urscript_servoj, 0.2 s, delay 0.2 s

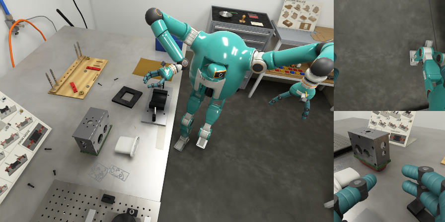R joints 128 57 -122 135 -142 101 47, 500 -253 1117, 85 -47 -25, -48 -88 1, 32, tips 0 -25 146, 12 23 146, -12 24 147. L joints 3 129 17 94 -51 95 -75, 351 436 1193, 1 0 -100, 0 -100 0, 126, tips 0 75 145, 12 -74 147, -12 -74 147. Torso joints 481. Base. Camera 1174 195 1804, -60 -28 -75, -50 86 8
servoj([2.2262, 1.0035, -2.1379, 2.3639, -2.4799, 1.7547, 0.8214]) # right
rq_move(191) # right
set_thumb([0.000, -0.025, 0.146]) # right
set_index([0.012, 0.023, 0.146]) # right
set_middle([-0.012, 0.024, 0.147]) # right
servoj([0.0513, 2.2485, 0.3006, 1.6444, -0.8911, 1.6564, -1.3100]) # left
rq_move(0) # left
set_thumb([0.000, 0.075, 0.145]) # left
set_index([0.012, -0.074, 0.147]) # left
set_middle([-0.012, -0.074, 0.147]) # left
set_torso([0.481])
set_base([0.000, 0.000, 0.0000])

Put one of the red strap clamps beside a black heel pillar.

servoj([2.2264, 1.0019, -2.1370, 2.3639, -2.4783, 1.7565, 0.8218]) # right
rq_move(190) # right
servoj([0.0520, 2.2474, 0.2998, 1.6438, -0.8916, 1.6577, -1.3109]) # left
set_base([0.122, 0.002, 0.0017])
